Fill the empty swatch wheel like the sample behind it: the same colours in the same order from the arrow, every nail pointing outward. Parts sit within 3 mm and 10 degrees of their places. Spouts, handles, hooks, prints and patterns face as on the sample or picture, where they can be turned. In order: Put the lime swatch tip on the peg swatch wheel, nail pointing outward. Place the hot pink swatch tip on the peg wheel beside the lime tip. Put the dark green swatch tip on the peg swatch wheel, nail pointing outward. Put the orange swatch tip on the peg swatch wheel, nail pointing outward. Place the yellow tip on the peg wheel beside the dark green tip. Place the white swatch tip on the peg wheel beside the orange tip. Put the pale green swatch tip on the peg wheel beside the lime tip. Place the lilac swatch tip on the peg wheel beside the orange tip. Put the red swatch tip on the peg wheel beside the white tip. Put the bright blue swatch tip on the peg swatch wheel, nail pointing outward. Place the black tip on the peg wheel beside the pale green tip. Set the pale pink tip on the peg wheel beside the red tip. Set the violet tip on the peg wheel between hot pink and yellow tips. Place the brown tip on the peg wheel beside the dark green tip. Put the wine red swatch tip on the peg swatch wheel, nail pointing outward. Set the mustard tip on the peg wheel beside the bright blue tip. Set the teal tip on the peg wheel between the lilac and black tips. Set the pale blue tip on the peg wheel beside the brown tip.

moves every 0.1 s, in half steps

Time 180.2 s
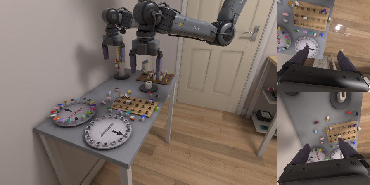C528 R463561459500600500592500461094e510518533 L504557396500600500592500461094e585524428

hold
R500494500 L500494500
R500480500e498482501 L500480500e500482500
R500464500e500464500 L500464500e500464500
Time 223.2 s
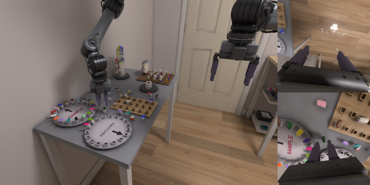C528 R450607417500600500599500512026e464495479 L575557373500600500592500461094e660510382

hold
hold
R501520497499504498500
R502538499499508498500
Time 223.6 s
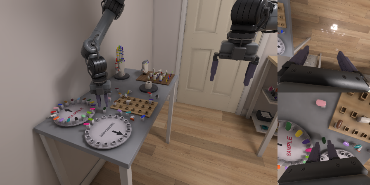C528 R450610417500600500600500510026e464496479 L575557373500600500592500461094e660510382

R502540499
R500534500501502502474
R499524498
R500512500
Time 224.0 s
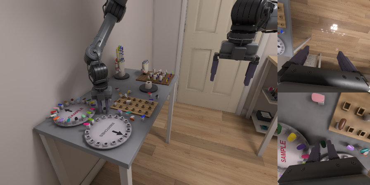C528 R450616417500600500600500508026e467499475 L575557373500600500592500461094e660510382

R499504503
hold
hold
hold
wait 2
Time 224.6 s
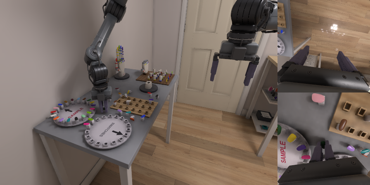C528 R450617417500600500600500508013e467499475 L575557373500600500592500461094e660510382

R500478500
R499456498
R499446496500494500500
R501444489499486498500
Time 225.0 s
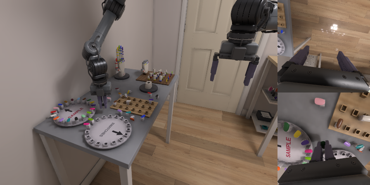C528 R450609416499600500600501510013e465496479 L575557373500600500592500461094e660510382

R500456475499468498500
R499472460500450500500
R499488446500436500500
R499498441502426499500
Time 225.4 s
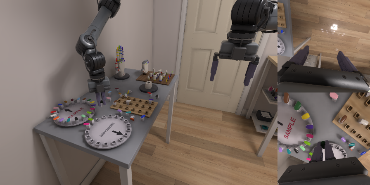C528 R450602408500600500590500544013e459494474 L575557373500600500592500461094e660510382

R499500439500424500500
R499500439500422500500
R499502439500422500500
R498502437500422500500
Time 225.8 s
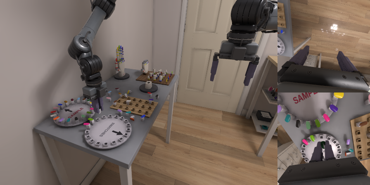C528 R450602395500600500549500587013e454495460 L575557373500600500592500461094e660510382

R499502439500422500500
R499502439500422500500
R499502439500424500500
R501502439500424500500
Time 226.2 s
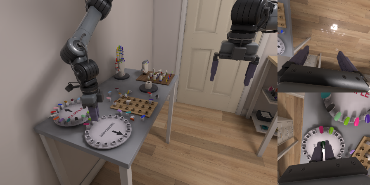C528 R449603381500600500490500600013e452495446 L575557373500600500592500461094e660510382

R499502439500422500500
R499504439500422500500
R497504442500426500500
R499502448500434500500
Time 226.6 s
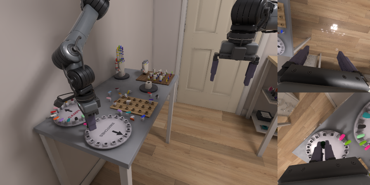C528 R449603367500600500436500577013e453493430 L575557373500600500592500461094e660510382

R500502462500452500500
R499502479498472501500
R499500492498486501500
R499500498500496500500
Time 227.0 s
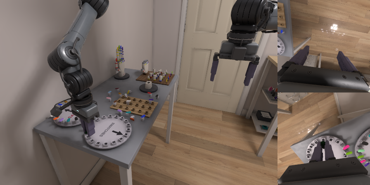C528 R449604362500600500419500558013e453492424 L575557373500600500592500461094e660510382

hold
hold
R503512501
R503522501
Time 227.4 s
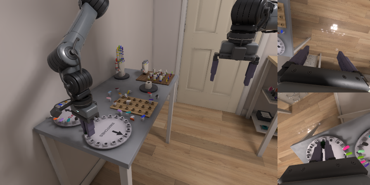C528 R449605362500600500419500558013e454493423 L575557373500600500592500461094e660510382

R502526499
R500526500
R500522500
R500520500
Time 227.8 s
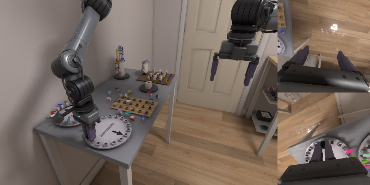C528 R449610362500600500419500558013e457495420 L575557373500600500592500461094e660510382

R500516500
R500512500
R500510500 L500500500
hold
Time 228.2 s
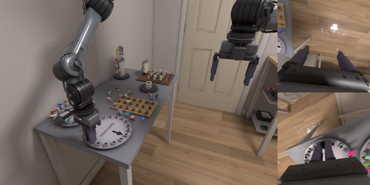C528 R449612362500600500419500558013e459495419 L575557373500600500592500461094e660510382

hold
R500502500500500500510
R500500500500500500506
hold
hold
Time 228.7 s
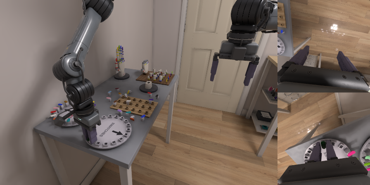C528 R449612361500600500419500558019e459495419 L575557373500600500592500461094e660510382

hold
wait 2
R500478500
R501460502500500500514
R503464508
